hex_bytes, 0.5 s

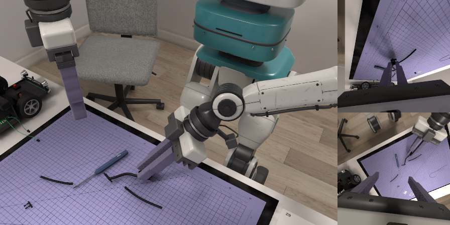R -186 371 456, 1 100 0, 39 -1 -92, 108. L -52 560 410, -66 75 -8, 13 0 -99, 15. Camera 601, 1 68 74, 100 -1 0

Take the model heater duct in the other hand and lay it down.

7A07C672A8007F87FB00087B80C881800800800EC9
